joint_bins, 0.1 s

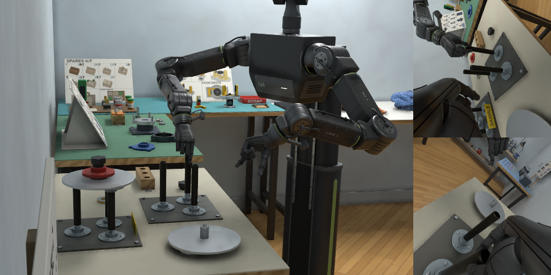R joints 72 40 -97 107 66 -40 8, 463 -38 156, 0 0 -100, 42 91 0, 9, tips 14 24 105, 13 53 106, 5 37 59, -8 35 52, -18 34 47. L joints 3 48 0 111 80 -67 -88, 481 285 201, 57 0 -82, 0 100 0, 61, tips 13 11 103, 13 -89 104, 5 -37 63, -8 -34 56, -18 -33 50. Torso joints 830. Base. Camera 1575 1510 649, -59 -78 -21, -80 60 2

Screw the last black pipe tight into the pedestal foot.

128 128 128 128 128 128 128 44 128 127 127 128 129 127 128 128 128 128 128 128 128 128 128 128 128 128 128 128 128 128 194 128 128 128 128 128 128 128 128 128 128 128 128 128 128 128 128 128 128 128
